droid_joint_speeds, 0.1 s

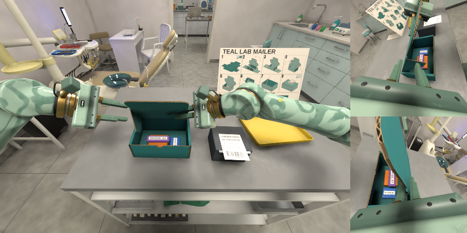R joints 89 44 -81 117 -115 41 -44, 515 -10 995, 33 79 -51, 82 2 57, 8. L joints 46 54 -20 124 -110 77 -78, 488 162 1028, 36 -78 -51, -83 -3 -55, 32. Torso joints 253. Base. Head 0 43. Camera 185 1 1293, 73 0 -68, 0 -100 0

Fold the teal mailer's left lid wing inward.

[0.01, -0.01, 0.00, 0.02, -0.04, 0.02, 0.04, 1.00, 1.07, -0.13, -0.37, -0.65, 0.28, 0.92, 0.14, 0.66, 0.000, 0.000, 0.000, 0.00, 0.00, 0.00]
